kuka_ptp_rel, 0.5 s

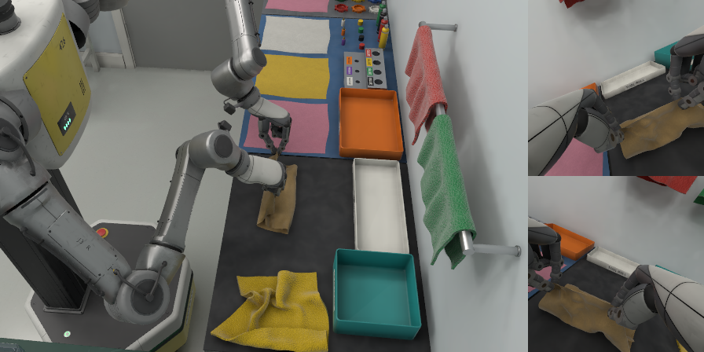R joints 36 26 -59 119 6 -89 84, 568 -3 85, 9 24 -97, 100 -7 7, 0, tips 18 44 133, 18 59 134, 7 49 68, -11 47 61. L joints 73 59 -89 118 -148 55 -77, 570 133 76, 7 -24 -97, -100 -2 -7, 0, tips 18 -45 133, 18 -58 135, 7 -49 68, -11 -47 60. Torso joints 701. Base. Camera 608 -766 1036, -5 64 -77, 100 7 0

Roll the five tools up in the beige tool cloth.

R: PTP_REL {A1 0.26, A2 0.28, A3 0.77, A4 -2.83, A5 0.73, A6 2.85, A7 -0.89}
L: PTP_REL {A1 -0.07, A2 -1.47, A3 -0.08, A4 -2.86, A5 0.33, A6 -1.22, A7 -0.83}
